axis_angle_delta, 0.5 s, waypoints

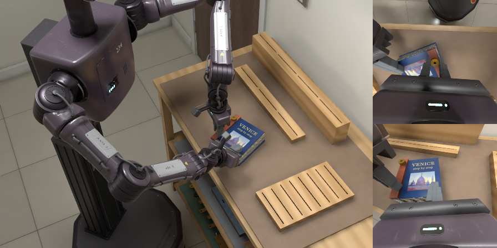R 483 157 75, 26 82 -52, 95 -30 0, 0. L 386 200 87, 0 0 -100, -72 69 0, 20. Base. Camera 874 -925 1498, -32 59 -74, 90 42 -6

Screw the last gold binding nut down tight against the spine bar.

right position: 0.0 -0.1 -0.4; rotation: -0.89 0.42 0.15 0.6; gripper: 0.0
left position: 0.0 0.1 0.0; rotation: -0.01 0.01 1.00 12.0; gripper: 3.5
base: 0.0 0.0 0.0
